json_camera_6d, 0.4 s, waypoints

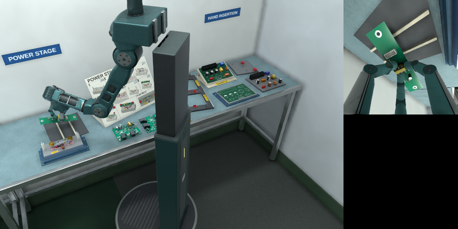R -636 15 1665, -33 65 68, -52 48 -71, 19, tips 0 -18 152, 15 9 151, -15 9 152. Base. Camera 1145, -1 -78 -62
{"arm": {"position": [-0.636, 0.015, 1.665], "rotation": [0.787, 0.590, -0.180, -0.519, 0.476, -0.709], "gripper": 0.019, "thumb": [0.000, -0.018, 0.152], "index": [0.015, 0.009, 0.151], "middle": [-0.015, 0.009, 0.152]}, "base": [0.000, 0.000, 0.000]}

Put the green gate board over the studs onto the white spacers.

{"arm": {"position": [-0.632, 0.004, 1.635], "rotation": [0.483, 0.839, -0.252, -0.673, 0.171, -0.719], "gripper": 0.004, "thumb": [0.000, -0.004, 0.144], "index": [-0.002, -0.001, 0.141], "middle": [0.004, -0.003, 0.140]}, "base": [0.000, 0.000, 0.000]}
